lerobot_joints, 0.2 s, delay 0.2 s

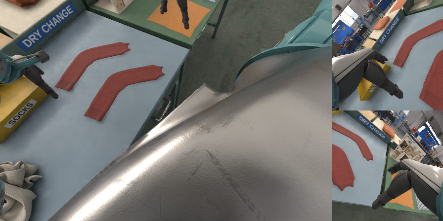R joints 4 89 4 123 -111 62 -141, 435 -398 1060, 0 0 -100, 100 0 0, 96, tips 15 -12 123, 21 106 124, 4 106 125. L joints 56 13 -46 101 19 -100 48, 540 72 1009, 0 0 -100, -100 0 0, 96, tips 15 12 123, 21 -106 124, 4 -106 125. Torso joints 347. Base. Head -43 67. Camera 97 -39 1378, 28 -26 -92, -68 -73 0
{"right_j1.pos": 3.9, "right_j2.pos": 89.4, "right_j3.pos": 3.8, "right_j4.pos": 123.5, "right_j5.pos": -111.4, "right_j6.pos": 61.8, "right_j7.pos": -141.4, "right_grip.pos": 100, "right_thumb_x.pos": 15.0, "right_thumb_y.pos": -12.0, "right_thumb_z.pos": 123.1, "right_index_x.pos": 21.2, "right_index_y.pos": 105.6, "right_index_z.pos": 124.3, "right_middle_x.pos": 4.0, "right_middle_y.pos": 106.3, "right_middle_z.pos": 125.3, "left_j1.pos": 55.5, "left_j2.pos": 13.0, "left_j3.pos": -45.9, "left_j4.pos": 101.0, "left_j5.pos": 18.9, "left_j6.pos": -100.4, "left_j7.pos": 48.1, "left_grip.pos": 100, "left_thumb_x.pos": 15.1, "left_thumb_y.pos": 12.0, "left_thumb_z.pos": 123.1, "left_index_x.pos": 21.2, "left_index_y.pos": -105.6, "left_index_z.pos": 124.2, "left_middle_x.pos": 4.1, "left_middle_y.pos": -106.2, "left_middle_z.pos": 125.3, "t1.pos": 346.8, "forward.pos": 0.0, "left.pos": 0.0, "turn_left.pos": 0.0, "pan.pos": -43.1, "tilt.pos": 67.3}

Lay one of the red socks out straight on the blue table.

{"right_j1.pos": 3.8, "right_j2.pos": 87.9, "right_j3.pos": 4.6, "right_j4.pos": 122.9, "right_j5.pos": -111.5, "right_j6.pos": 62.8, "right_j7.pos": -142.7, "right_grip.pos": 100, "right_thumb_x.pos": 15.0, "right_thumb_y.pos": -12.0, "right_thumb_z.pos": 123.1, "right_index_x.pos": 21.2, "right_index_y.pos": 105.6, "right_index_z.pos": 124.3, "right_middle_x.pos": 4.0, "right_middle_y.pos": 106.3, "right_middle_z.pos": 125.3, "left_j1.pos": 55.9, "left_j2.pos": 12.6, "left_j3.pos": -46.2, "left_j4.pos": 100.5, "left_j5.pos": 18.7, "left_j6.pos": -100.5, "left_j7.pos": 48.2, "left_grip.pos": 100, "left_thumb_x.pos": 15.1, "left_thumb_y.pos": 12.0, "left_thumb_z.pos": 123.1, "left_index_x.pos": 21.2, "left_index_y.pos": -105.6, "left_index_z.pos": 124.2, "left_middle_x.pos": 4.1, "left_middle_y.pos": -106.2, "left_middle_z.pos": 125.3, "t1.pos": 346.9, "forward.pos": 11.7, "left.pos": -26.4, "turn_left.pos": 1.1, "pan.pos": -43.1, "tilt.pos": 67.3}
